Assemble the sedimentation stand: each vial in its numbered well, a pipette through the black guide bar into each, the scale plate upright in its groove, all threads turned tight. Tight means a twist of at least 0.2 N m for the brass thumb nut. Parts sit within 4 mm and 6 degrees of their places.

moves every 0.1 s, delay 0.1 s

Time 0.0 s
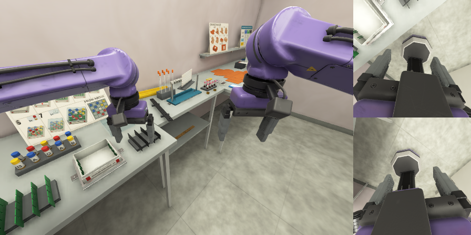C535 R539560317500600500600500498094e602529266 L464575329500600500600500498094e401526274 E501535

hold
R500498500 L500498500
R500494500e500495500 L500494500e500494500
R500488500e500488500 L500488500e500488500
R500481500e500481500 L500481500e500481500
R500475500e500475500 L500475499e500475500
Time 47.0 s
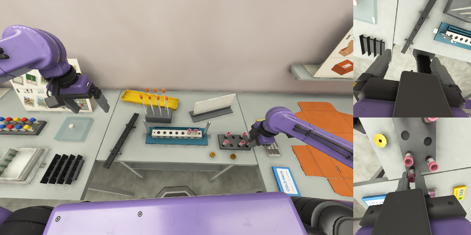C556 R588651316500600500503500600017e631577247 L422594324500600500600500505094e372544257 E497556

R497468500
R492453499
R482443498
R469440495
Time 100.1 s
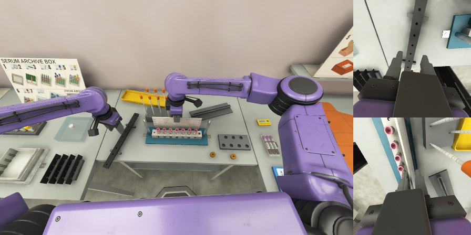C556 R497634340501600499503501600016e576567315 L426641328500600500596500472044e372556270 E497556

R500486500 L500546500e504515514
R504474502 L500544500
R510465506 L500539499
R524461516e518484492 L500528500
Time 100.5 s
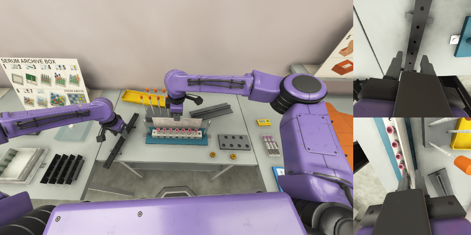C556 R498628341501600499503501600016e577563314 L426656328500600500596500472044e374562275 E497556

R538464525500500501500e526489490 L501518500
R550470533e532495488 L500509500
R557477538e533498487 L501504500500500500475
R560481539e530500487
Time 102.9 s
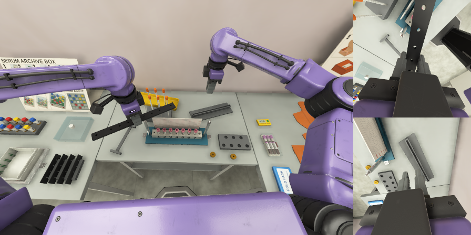C556 R536611366500600500503500600016e594561306 L464607323499600500540500408028e391539284 E497556

L572507517500527499500e559503544
L572514518500526499500e560510542
L569519519500524499500e559516538
L559524517500521499500
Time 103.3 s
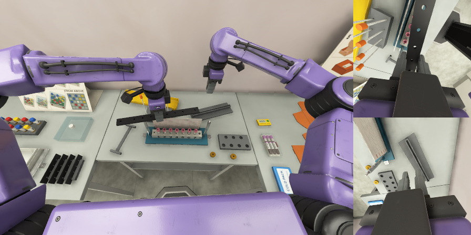C556 R536611366500600500503500600016e594561306 L485610328499600499513500401028e409540297 E497556

L546527513500517499500
L530526508501512499500
L516523505
L506516502
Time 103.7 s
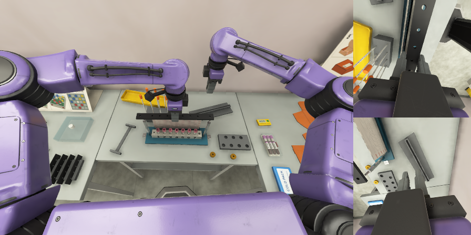C556 R535611366500600500503500600016e594561306 L496617331499600500498500400028e420545303 E497556

hold
hold
L501501500
hold
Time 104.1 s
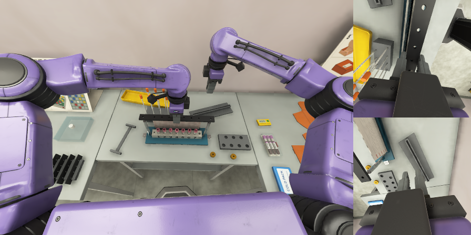C556 R536611366500600500503500600016e594561306 L497620332500600500497500400028e420546304 E497556

hold
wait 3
L500501499500499500500
L500503499
L499505499
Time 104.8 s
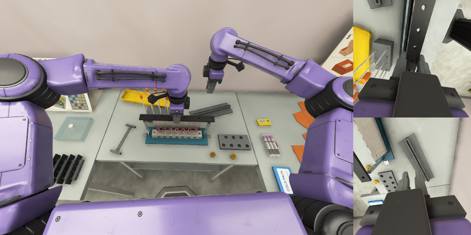C556 R536611366500600500503500600016e594561306 L497620332500600500498500400028e420546304 E497556

L499506499
L499507500
L500507500
L500508500
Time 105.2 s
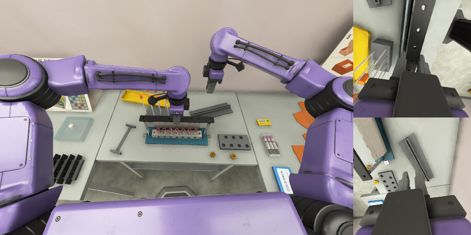C556 R536611366500600500503500600016e594561306 L497622332500600500498500400028e420547304 E497556

L500508500
L500508500e499507503
L500507500
L500507500
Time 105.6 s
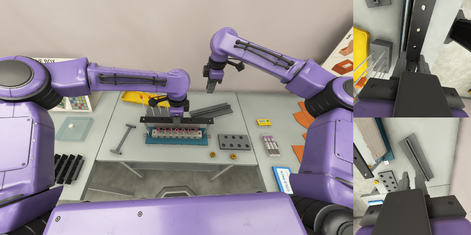C556 R536611366500600500503500600016e594561306 L497625332500600500498500400028e420549305 E497556

L500506500
hold
hold
hold
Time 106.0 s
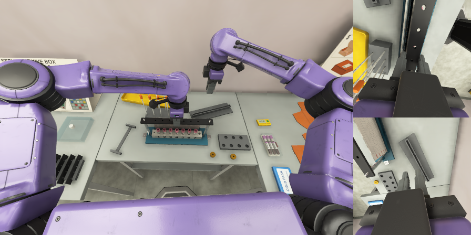C556 R536611366500600500503500600016e595561307 L497626332500600500498500400028e421550305 E497556

L500502500500500500510
hold
hold
hold
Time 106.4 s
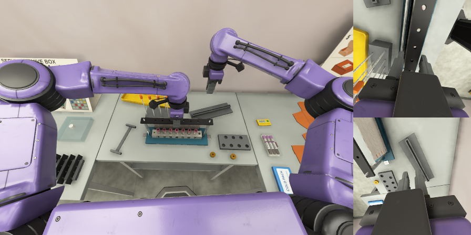C556 R536611366500600500503500600016e594561306 L497627332500600500498500400038e421550305 E497556

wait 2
L500496499
L500489500500499500500
L500481500500491500500
L500473500500478500500
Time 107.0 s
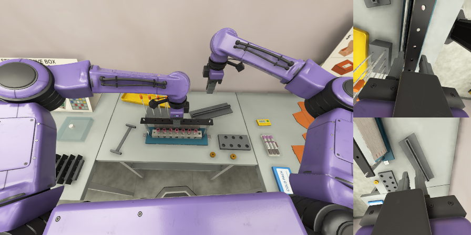C556 R536611366500600500503500600016e595561306 L497625332500600500498500400038e421550305 E497556

L500471499500467500500e502475489
L500475499500461500500e504475489
L500482500499465500500
L500490500499475500500
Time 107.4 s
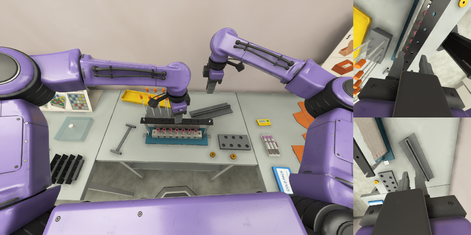C556 R536611366500600500503500600016e594561307 L497617332500600500535500406038e422541302 E497556

L500495500500486500500
hold
hold
L500500500
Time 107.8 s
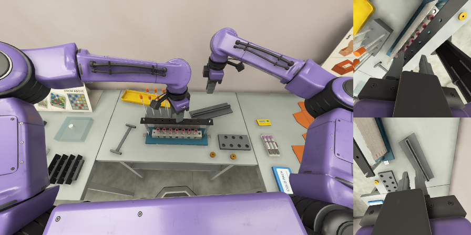C556 R536611366500600500503500600016e594561306 L497615332500600500546500411038e422539301 E497556

hold
hold
B496500497
B486500488
B476500480
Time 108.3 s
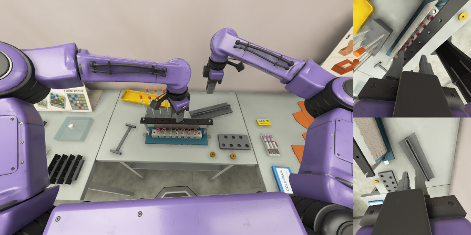C556 R536612365500600499503500600016e595561305 L497616331500600500546500411038e423539299 E497556

B475501478
B485500486
hold
hold
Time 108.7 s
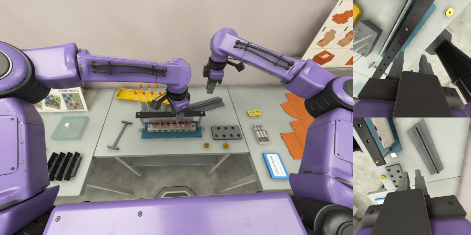C555 R535610367500600501503499600016e593561310 L497615333499600501546501411038e421539304 E497556

hold
hold
hold
hold
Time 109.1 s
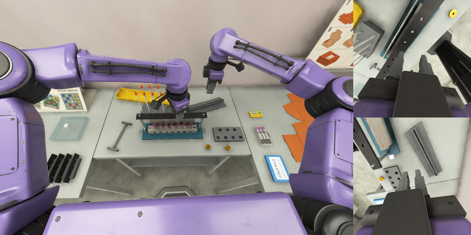C556 R536611366500600500503500600016e595561306 L497616332500600500546500411038e422539300 E497556

hold
hold
hold
hold
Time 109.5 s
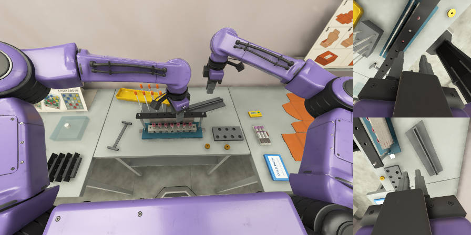C556 R536612366500600500503500600016e595561306 L497616332500600500546500411038e423539300 E497556

hold
L506502496500497500503
L512507495500494500500
L525516491500488500500
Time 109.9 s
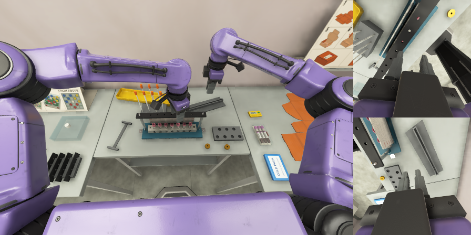C556 R536611366500600500503500600016e595561307 L498616331500600500548500412041e424539301 E497556

L537524486500482500500
L549530480500477500500e549504505
L557534476500474500500e557508504
L560538475501473500500e562512501
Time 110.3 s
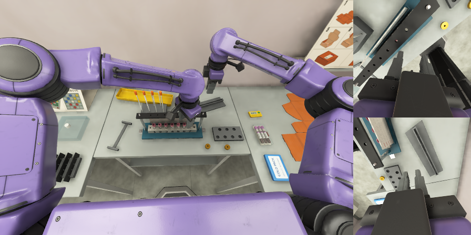C556 R536611366500600500503500600016e594561307 L511624326499600500565500424041e437539302 E497556

L560542475501472499500
L557546477501471499500
L552549479500470499500e557528496
L542550482500469499500e545536500
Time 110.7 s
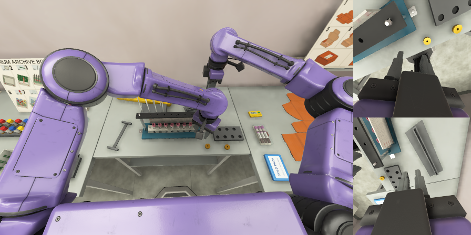C556 R536611366500600500503500600016e594561306 L529637319499600500585501447041e457545301 E497556

L531549487501470499500e529541504
L519542492501476499500e517539506
L510533496501483499500e507534507
L504522498500490499500e500524506
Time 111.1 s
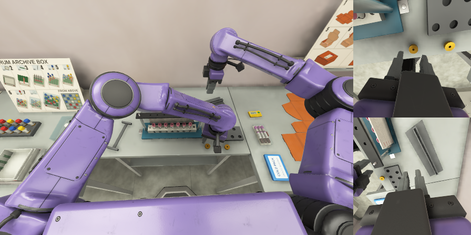C556 R535611366500600500503500600016e594561306 L537651316499600500596501472041e464557303 E497556

Le497516505
hold
L500502500
hold
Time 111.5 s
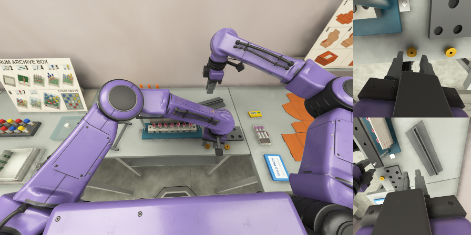C556 R536611366500600500503500600016e594561306 L537654316500600500597500477041e464561304 E497556

hold
hold
L500505501500495500500e498508502
L499511502500491500500e497513503
L499518502501490500500e496523505
